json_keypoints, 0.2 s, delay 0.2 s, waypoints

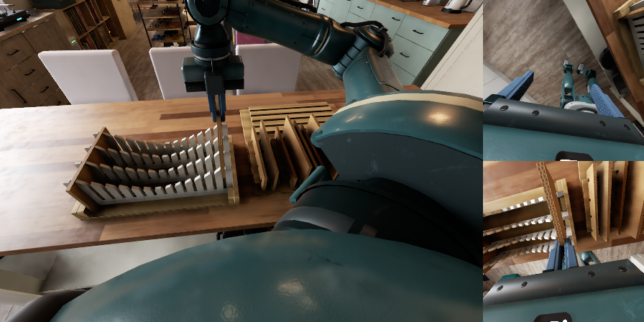R 379 -282 209, 0 0 -100, -63 -78 0, 7. L 318 243 295, 0 0 -100, 0 -100 0, 110. Base. Head -46 49. Camera 84 -56 470, 46 -47 -75, -72 -70 0
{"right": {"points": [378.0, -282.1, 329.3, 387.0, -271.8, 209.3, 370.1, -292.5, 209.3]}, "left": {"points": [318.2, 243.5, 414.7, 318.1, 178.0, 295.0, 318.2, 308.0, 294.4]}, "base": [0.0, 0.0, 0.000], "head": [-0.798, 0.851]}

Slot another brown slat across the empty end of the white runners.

{"right": {"points": [378.5, -282.2, 316.3, 384.8, -274.4, 196.3, 372.2, -289.9, 196.3]}, "left": {"points": [318.2, 243.0, 414.6, 318.2, 178.0, 294.6, 318.2, 308.0, 294.6]}, "base": [-0.4, -0.2, 0.000]}
